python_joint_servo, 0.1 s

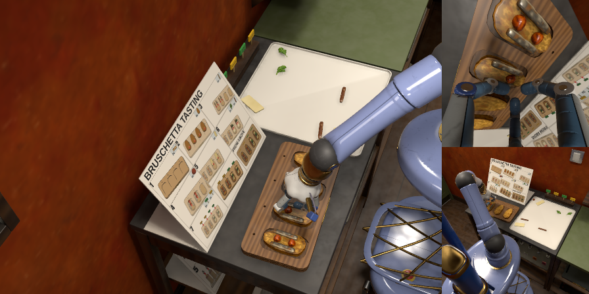R joints -66 37 -21 101 -1 31 48, 439 374 74, 31 3 -95, 95 7 32, 21, tips 0 -19 132, 16 9 133, -16 9 133. Torso joints 505. Base. Camera 186 1116 1309, 31 -54 -78, -90 -43 -7
arm.servo_j([-1.161, 0.641, -0.364, 1.765, -0.025, 0.539, 0.833])
arm.gripper.move(0.021)
arm.move_thumb(0.000, -0.019, 0.132)
arm.move_index(0.016, 0.009, 0.133)
arm.move_middle(-0.016, 0.009, 0.133)
torso.move(0.505)
base.move(0.000, 0.000, 0.000)

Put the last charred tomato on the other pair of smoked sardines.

arm.servo_j([-1.152, 0.635, -0.363, 1.777, -0.030, 0.534, 0.818])
arm.gripper.move(0.023)
arm.move_thumb(0.000, -0.020, 0.133)
arm.move_index(0.018, 0.010, 0.133)
arm.move_middle(-0.017, 0.010, 0.133)
